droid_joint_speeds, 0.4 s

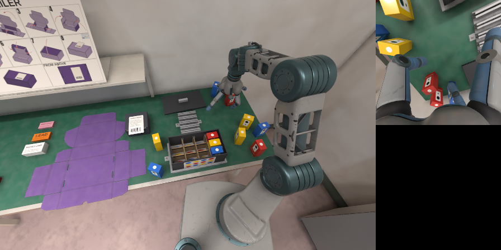R joints 43 -63 28 91 4 57 -22, 599 28 140, 8 -2 -100, 77 63 5, 76, tips 0 -48 158, 124 0 138, 0 48 157, -124 0 138. Torso joints 582. Base. Head 6 56. Camera 11 171 742, 56 6 -83, 11 -99 0

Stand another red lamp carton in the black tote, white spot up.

[-0.46, 0.80, 0.65, -1.04, -0.01, 0.29, -0.71, 0.53, 0.000, 0.000, 0.000, 0.000, 0.000, 0.000, 0.000, 0.000, 0.000, 0.000, 0.000, 0.000, 0.000, 0.000, 0.000, 0.000, 0.00, 0.00]
